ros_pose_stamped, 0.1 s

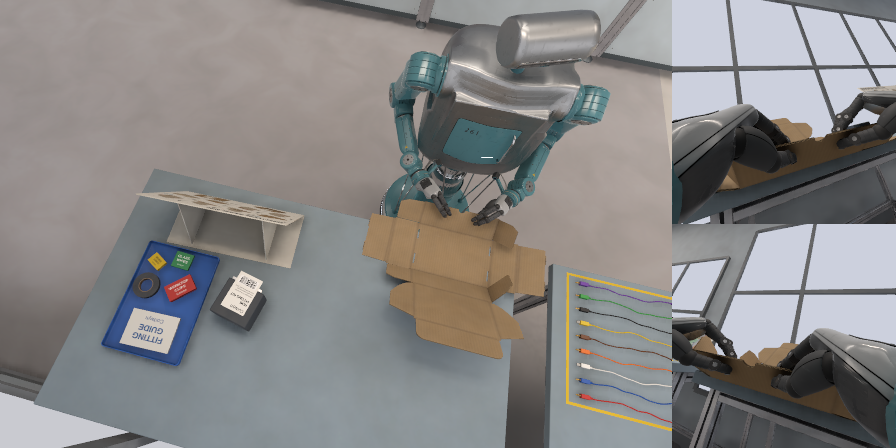R 351 -45 897, 56 71 -43, 62 -1 78, 0, tips 16 41 124, 21 52 126, 5 54 123. L 352 54 897, 56 -70 -44, -62 0 -79, 0, tips 16 -41 124, 21 -53 125, 5 -54 125. Base. Camera 978 -316 2056, -39 -7 -92, -24 97 3
right_pose: {position: {x: 0.3507, y: -0.0454, z: 0.8974}, orientation: {x: 0.473, y: 0.702, z: 0.531, w: 0.042}}
right_gripper: {position: 0.0000}
right_thumb: {thumb_x: 0.0158, thumb_y: 0.0406, thumb_z: 0.1239}
right_index: {index_x: 0.0214, index_y: 0.0523, index_z: 0.1262}
right_middle: {middle_x: 0.0050, middle_y: 0.0536, middle_z: 0.1233}
left_pose: {position: {x: 0.3521, y: 0.0539, z: 0.8968}, orientation: {x: -0.472, y: 0.706, z: -0.526, w: 0.048}}
left_gripper: {position: 0.0000}
left_thumb: {thumb_x: 0.0156, thumb_y: -0.0411, thumb_z: 0.1241}
left_index: {index_x: 0.0206, index_y: -0.0527, index_z: 0.1251}
left_middle: {middle_x: 0.0053, middle_y: -0.0535, middle_z: 0.1251}
base: {forward: 0.0000, left: 0.0000, turn_left: 0.000}

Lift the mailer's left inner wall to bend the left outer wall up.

right_pose: {position: {x: 0.3465, y: -0.0454, z: 0.8971}, orientation: {x: 0.468, y: 0.706, z: 0.529, w: 0.042}}
right_thumb: {thumb_x: 0.0158, thumb_y: 0.0396, thumb_z: 0.1239}
right_index: {index_x: 0.0214, index_y: 0.0533, index_z: 0.1262}
right_middle: {middle_x: 0.0050, middle_y: 0.0546, middle_z: 0.1234}
left_pose: {position: {x: 0.3473, y: 0.0543, z: 0.8967}, orientation: {x: -0.472, y: 0.705, z: -0.527, w: 0.047}}
left_thumb: {thumb_x: 0.0193, thumb_y: -0.0693, thumb_z: 0.1104}
left_index: {index_x: 0.0194, index_y: -0.0339, index_z: 0.1161}
left_middle: {middle_x: 0.0051, middle_y: -0.0448, middle_z: 0.1203}
base: {forward: -0.0001, left: -0.0003, turn_left: 0.000}
